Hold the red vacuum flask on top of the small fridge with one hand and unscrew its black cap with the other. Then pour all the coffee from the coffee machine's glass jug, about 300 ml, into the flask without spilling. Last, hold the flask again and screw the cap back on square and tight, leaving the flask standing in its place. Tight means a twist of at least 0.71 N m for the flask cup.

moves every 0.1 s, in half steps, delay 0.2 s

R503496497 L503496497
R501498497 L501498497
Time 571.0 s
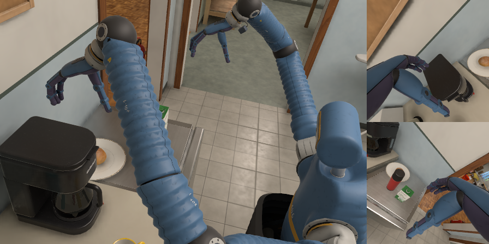C537 R540629536500600500402500522116t515473639i523611642m506611642r489611637e638641605 L445621427500600500598500478116t515527639i523389642m506389642r490388637e522636333

hold
Re499498503 Le496500501
L503498497
Re503490503 Le499494496
Re504490505 Le497494497
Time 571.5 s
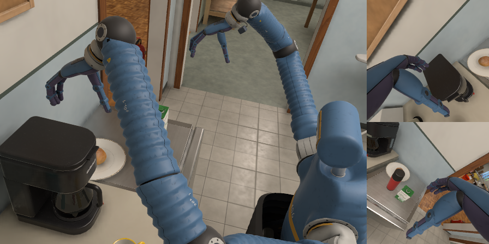C537 R539629536500600500402500522116t515473639i523611642m506611642r489611637e639640605 L445621427500600500598500478116t515527639i523389642m506389642r490388637e522636332

Re506486504 L501496497e498488494
R501500497e504486505 Le498492494
Re504484505 Le497490492
Re507482506 Le497486492
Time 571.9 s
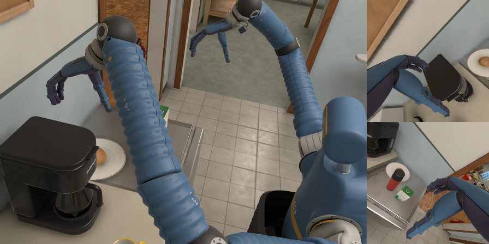C537 R540629536500600500402500522116t515473639i523611642m506611642r489611637e640637606 L446622427500600500598500478116t515527639i523389642m506389642r490388637e522633331

R502498495e508480505 Le499484492
Re508480505 Le499484492
Re508478505 Le499484492
Re507476506 Le498482490
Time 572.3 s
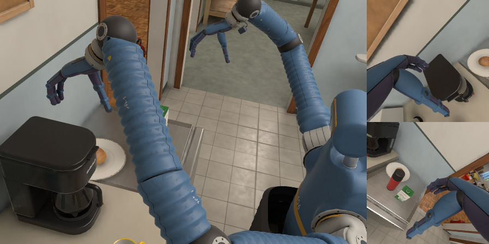C537 R540630536500600500402500522116t515473639i523611642m506611642r489611637e643633607 L445622427500600500598500478116t515527639i523389642m506389642r490388637e522629328

Re507476508 Le498480490
Re509474507 Le500478489
Re508474505 Le498480490
Re508474505 Le499480492
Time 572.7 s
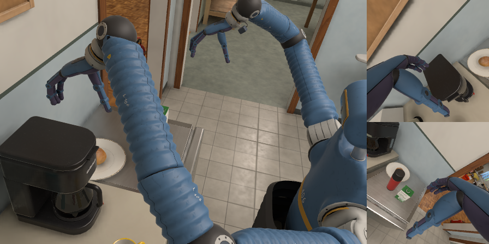C537 R540630536500600500402500522116t515473639i523611642m506611642r489611637e645627608 L445622427500600500598500478116t515527639i523389642m506389642r490388637e523624325

Re507476506 Le499480492
Re505476507 Le499482492
Re507474506 Le499480492
Re507474506 Le499480492
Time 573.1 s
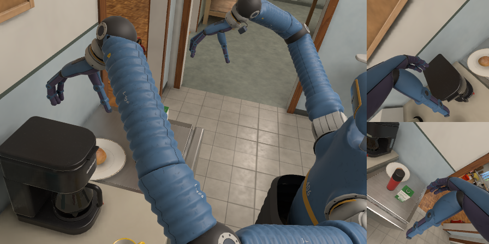C537 R540630536500600500402500522116t515473639i523611642m506611642r489611637e647621610 L445622427500600500598500478116t515527639i523389642m506389642r490388637e523619322

Re506474504 Le497480492
Re504474505 Le497478492
Re504472505 L503498497e499478492
Re504472505 Le499478492
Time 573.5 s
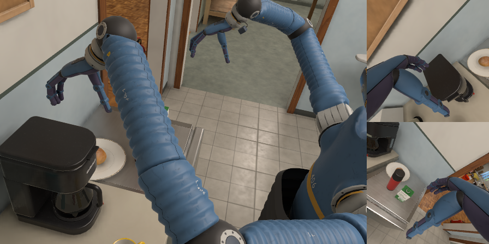C537 R540630536500600500402500522116t515473639i523611642m506611642r489611637e649616611 L445622427500600500598500478116t515527639i523389642m506389642r490388637e524614320

R503496497e504474505 Le497478492
Re504472505 Le498478494
Re504472505 Le498478494
Re501474504 Le498478494
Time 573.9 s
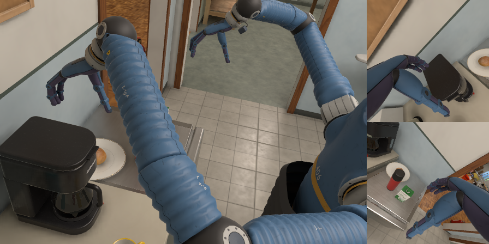C537 R540629536500600500402500522116t515473639i523611642m506611642r489611637e651610612 L445622427500600500598500478116t515527639i523389642m506389642r490388637e524608318

Re501474504 L501496497e498478494
Re501474504 Le496480495
Re501478504 L502496495e497484497
Re499482503 Le497488499
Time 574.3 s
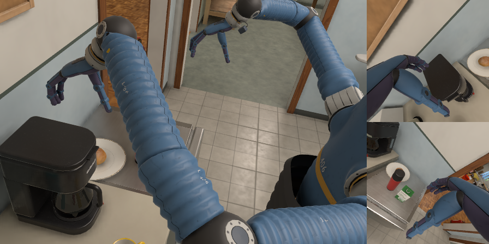C537 R540630536500600500402500522116t515473639i523611642m506611642r489611637e652604613 L445622427500600500598500478116t515527639i523389642m506389642r490388637e524603316

R503496497e498488501 L503498497e496492501
Re496490501 Le496492501
hold
Re496492500 Le497496503
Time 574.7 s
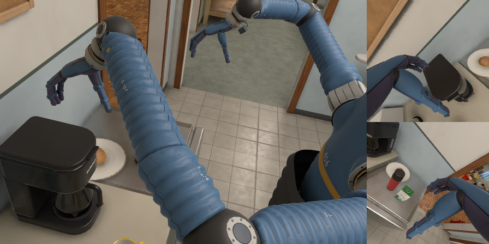C537 R540630536500600500402500522116t515473639i523611642m506611642r489611637e653601613 L446622427500600500598500478116t515527639i523389642m506389642r490388637e524600315

hold
hold
hold
hold
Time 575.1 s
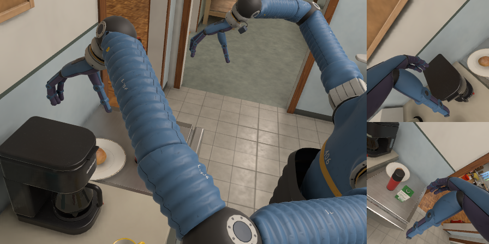C537 R540630536500600500402500522116t515473639i523611642m506611642r489611637e653600613 L445622427500600500598500478116t515527639i523389642m506389642r490388637e524600314

hold
E501502
E506519
E515548
E525579
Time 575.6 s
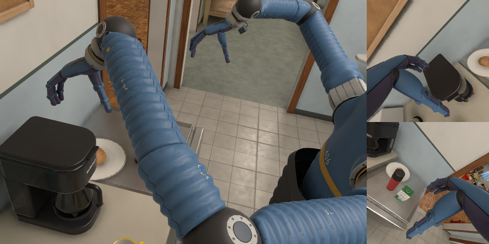C537 R540630536500600500402500522116t515473639i523611642m506611642r489612637e653600613 L445622427500600500598500478116t515527639i523389642m506389642r490388637e524600314

E530597
E530595
E522571
hold
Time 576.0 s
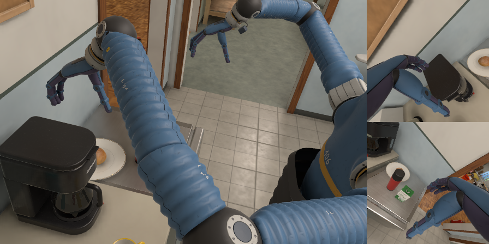C537 R540629536500600500402500522116t515473639i523611642m506611642r489611637e653600613 L445622427500600500598500478116t515527639i523389642m506389642r490388637e524600314

hold
hold
hold
hold
